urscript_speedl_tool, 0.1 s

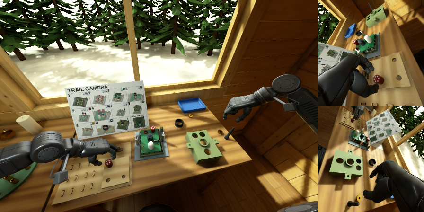R 359 392 369, -1 100 0, -96 -1 29, 23, tips 15 20 125, 15 73 126, 6 44 74, -10 40 66, -21 39 59. L -231 499 218, 0 100 0, -83 1 -55, 39, tips 15 -20 124, 24 -74 125, 6 -74 125, -10 -40 66, -22 -39 60. Base. Camera 566, 1 65 76, 100 -1 0

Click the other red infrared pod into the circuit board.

speedl(in_tool([-0.004, 0.000, 0.002, 0.00, 0.00, 0.00]), a=5) # right
rq_move(193) # right
set_thumb([0.000, 0.000, 0.000]) # right
set_index([0.000, 0.000, 0.000]) # right
set_middle([0.000, 0.000, 0.000]) # right
set_ring([0.000, 0.000, 0.000]) # right
set_little([0.000, 0.000, 0.000]) # right
speedl(in_tool([-0.008, -0.008, 0.010, 0.00, 0.00, 0.00]), a=5) # left
rq_move(151) # left
set_thumb([0.000, 0.000, 0.000]) # left
set_index([0.000, 0.000, 0.000]) # left
set_middle([0.000, 0.000, 0.000]) # left
set_ring([0.000, 0.000, 0.000]) # left
set_little([0.000, 0.000, 0.000]) # left
set_base([0.000, 0.000, 0.00])
